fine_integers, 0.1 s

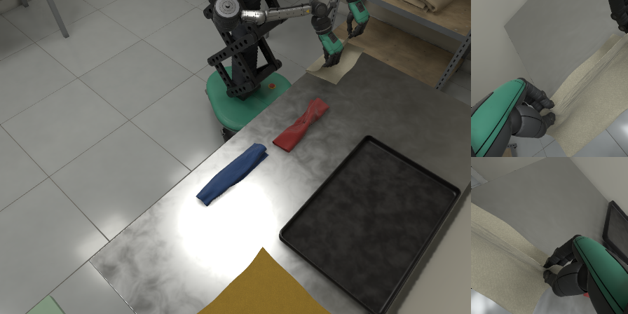R 518 -122 73, -12 -1 -99, 99 11 -12, 0, tips 15 48 121, 20 57 126, 4 55 124, -13 51 122, -28 52 109. L 491 82 77, -13 0 -99, -99 10 13, 0, tips 15 -49 121, 22 -57 126, 4 -54 124, -13 -49 121, -28 -51 109. Base. Camera 1024 -1214 1042, -39 42 -82, 73 68 0
51756,-12247,7308,-20388,-22766,1380,0,1473,4779,12085,1954,5732,12553,365,5498,12435,-1268,5068,12178,-2787,5235,10947,49108,8158,7713,20323,-22574,-1333,0,1466,-4917,12103,2158,-5701,12588,392,-5352,12431,-1280,-4939,12127,-2780,-5138,10887,0,0,0

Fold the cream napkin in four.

53258,-12298,5401,-20139,-22472,1982,40,1838,6396,11266,1953,4078,11854,417,4996,12178,-1268,5108,12179,-2779,5232,10947,50595,8122,5866,20029,-22231,-2036,0,1855,-6631,11223,1983,-4031,11871,486,-4861,12142,-1279,-5016,12120,-2771,-5134,10888,-2,3,-2
